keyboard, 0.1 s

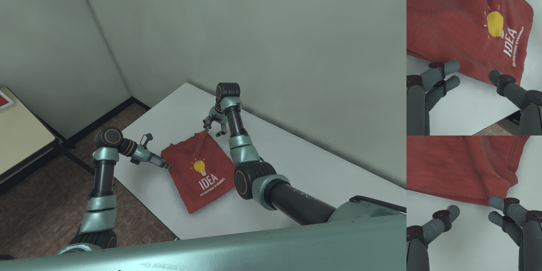R 48 616 465, -18 98 -1, -77 -13 63, 37, tips 0 -28 146, 12 26 147, -12 26 147. L -161 617 290, 64 76 -4, 62 -55 -55, 37, tips 0 28 146, 12 -26 147, -12 -26 147. Base. Head -6 54. Camera 710, 0 81 58, 100 0 0

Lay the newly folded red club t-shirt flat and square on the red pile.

R> a1 i1 q2 L> a2 f1 w3 i2 e3 j1
